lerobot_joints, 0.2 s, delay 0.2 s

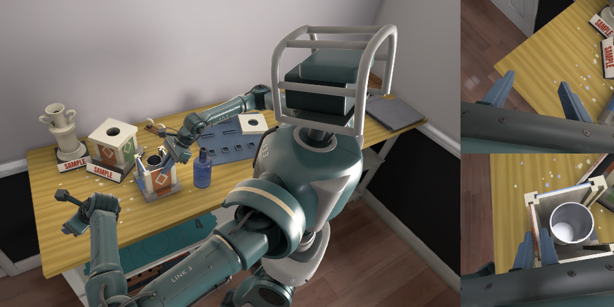R joints 67 28 -82 99 -116 53 9, 489 29 131, 28 54 -80, 89 -46 0, 11. L joints 76 72 -88 112 -131 55 57, 534 355 181, 65 5 -76, 8 -100 0, 70. Torso joints 487. Base. Camera -35 585 968, 31 -64 -70, -86 -51 9
{"right_j1.pos": 67.1, "right_j2.pos": 28.2, "right_j3.pos": -82.3, "right_j4.pos": 99.5, "right_j5.pos": -115.9, "right_j6.pos": 53.1, "right_j7.pos": 9.0, "right_grip.pos": 10, "left_j1.pos": 76.1, "left_j2.pos": 72.5, "left_j3.pos": -87.6, "left_j4.pos": 111.8, "left_j5.pos": -131.2, "left_j6.pos": 55.1, "left_j7.pos": 57.2, "left_grip.pos": 64, "t1.pos": 487.3, "forward.pos": 0.0, "left.pos": 0.0, "turn_left.pos": 0.0}

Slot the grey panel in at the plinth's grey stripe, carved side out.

{"right_j1.pos": 67.3, "right_j2.pos": 28.2, "right_j3.pos": -82.1, "right_j4.pos": 99.6, "right_j5.pos": -115.5, "right_j6.pos": 53.3, "right_j7.pos": 8.7, "right_grip.pos": 11, "left_j1.pos": 76.1, "left_j2.pos": 72.5, "left_j3.pos": -87.6, "left_j4.pos": 111.8, "left_j5.pos": -131.2, "left_j6.pos": 55.1, "left_j7.pos": 57.2, "left_grip.pos": 63, "t1.pos": 487.3, "forward.pos": -0.1, "left.pos": 0.0, "turn_left.pos": 0.0}
